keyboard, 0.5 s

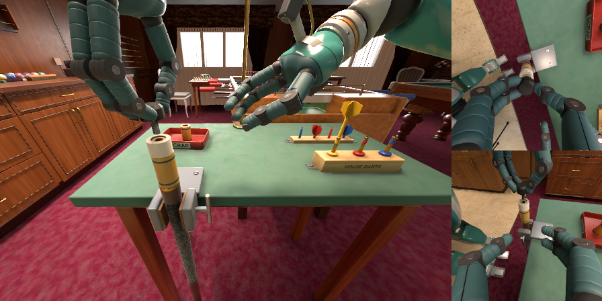R 27 64 224, -79 57 -21, -26 0 96, 47, tips 0 -33 145, 12 32 146, -12 32 146. L -91 43 186, 1 100 0, 35 0 94, 18, tips 0 19 144, 12 -17 145, -12 -15 145. Base. Head -8 30. Camera 230, 0 49 87, 100 0 0

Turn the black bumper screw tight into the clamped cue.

L> d1 f10 k1 x15
